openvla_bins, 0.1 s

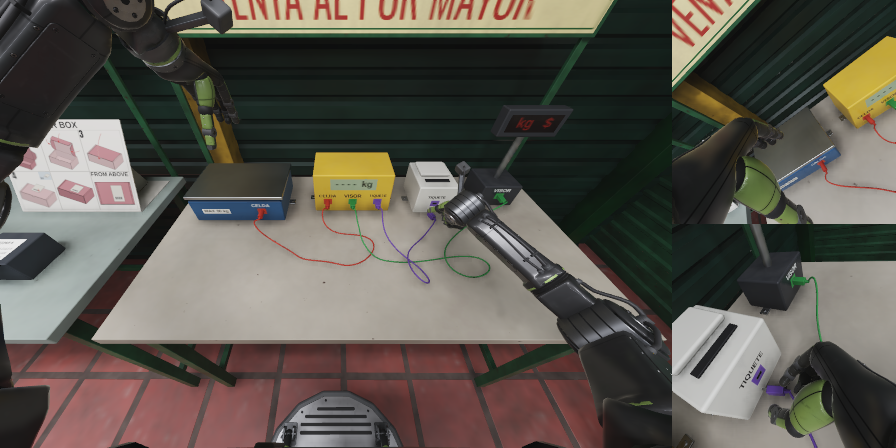R 325 -42 723, -32 0 95, 94 7 32, 14, tips 15 26 124, 15 67 126, 6 44 74, -10 40 66, -21 39 60. L -222 -186 439, 0 70 71, 0 71 -70, 96, tips 15 12 123, 21 -106 124, 4 -106 125, -13 -107 122, -28 -104 102. Base. Camera 1342, 0 -70 -71

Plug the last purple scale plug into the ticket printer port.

127 129 130 130 136 115 37 128 128 128 128 128 128 128 128 128 128 128 128 128 128 128 128 128 128 128 128 128 255 128 128 128 128 128 128 128 128 128 128 128 128 128 128 128 128 128 128
